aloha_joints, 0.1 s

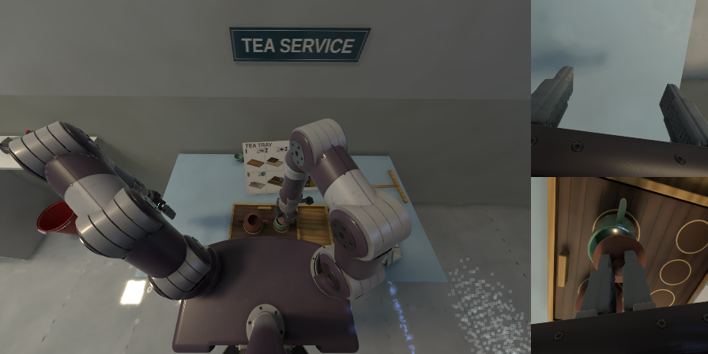R joints -25 19 49 112 4 0 -93, 288 -83 153, 1 0 -100, -92 -40 -1, 14. L joints 48 29 26 107 0 18 -61, 292 442 196, -1 -1 -100, 24 97 -1, 94. Torso joints 845. Base. Head 0 57. Camera 13 2 908, 54 0 -84, 0 -100 0
[0.829, 0.508, 0.461, 1.866, -0.003, 0.314, -1.069, 1.00, -0.431, 0.329, 0.849, 1.956, 0.064, 0.000, -1.615, 0.14, 0.845, 0.000, 0.000, 0.000, 0.001, 0.996]

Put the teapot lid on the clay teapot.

[0.829, 0.509, 0.461, 1.865, -0.001, 0.314, -1.071, 1.00, -0.649, 0.331, 0.793, 1.951, -0.018, 0.061, -1.506, 0.07, 0.845, 0.000, 0.000, 0.000, 0.001, 0.996]
